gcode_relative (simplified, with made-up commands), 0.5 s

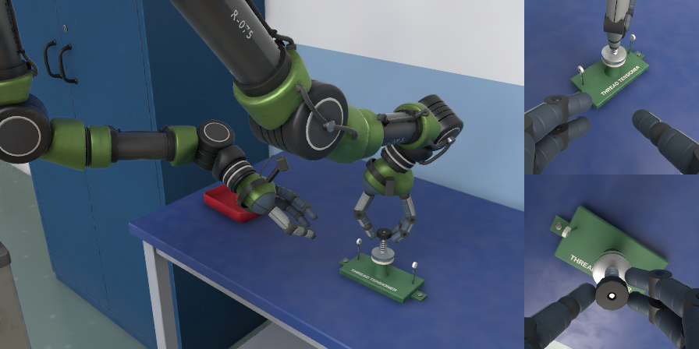R 590 -154 111, 0 1 -100, 69 -73 0, 24, tips 0 -21 145, 12 20 146, -12 20 147. L 480 -57 130, 60 -51 -62, -65 -76 0, 34, tips 0 26 145, 12 -25 147, -12 -25 147. Base. Camera -198 -751 708, 57 69 -44, 76 -65 -3

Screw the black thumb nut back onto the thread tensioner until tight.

T1 G91 G1 X0.6 Y-0.1 Z-0.2 A0.1 B-0.2 C-54.4 S3.1
T1 M100 (thumb) 0.0 14.8 -4.9
T1 M100 (index) 0.0 -11.4 -3.2
T1 M100 (middle) 0.0 -11.4 -3.3
T2 G91 G1 X-0.3 Y0.1 Z0.2 A0.0 B0.0 C0.0 S34.0
